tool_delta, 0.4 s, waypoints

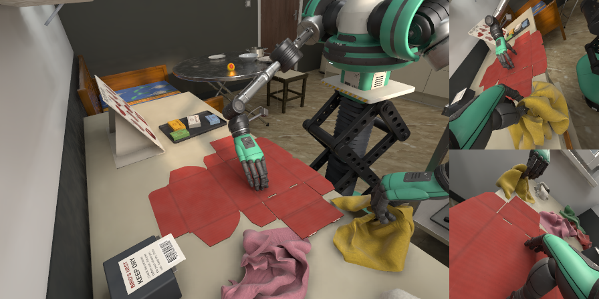R 59 483 589, 0 100 -3, 40 -3 -92, 96, tips 16 -12 123, 21 106 124, 4 108 125, -13 107 122, -28 104 102. L 330 421 352, -1 100 0, 77 1 -64, 0, tips 20 -62 119, 20 -75 127, 4 -41 121, -12 -52 122, -28 -54 109. Base. Camera 1298, -4 54 84, 100 8 0

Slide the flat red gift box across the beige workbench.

R501493508502501501494t501505501i500500500m500471502r500500500l500500500 L498499501500500500500t499483490i500525493m500502499r500500500l500500500
